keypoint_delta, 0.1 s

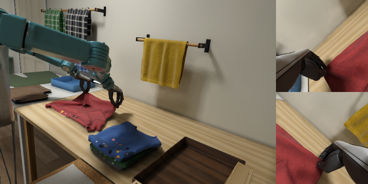R -100 393 1039, 3 100 4, 70 -5 71, 0, tips 16 42 122, 21 58 125, 4 58 124. L -327 393 1238, 3 100 4, -63 5 -78, 0, tips 16 -42 123, 21 -57 125, 4 -57 125. Base. Camera 462, 2 28 96, 100 -8 0

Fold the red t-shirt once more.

R498472497510500509503500503t501510497i500493497m501496499 L497473497504500505504499505t500489496i500508497m500504498 B500500500
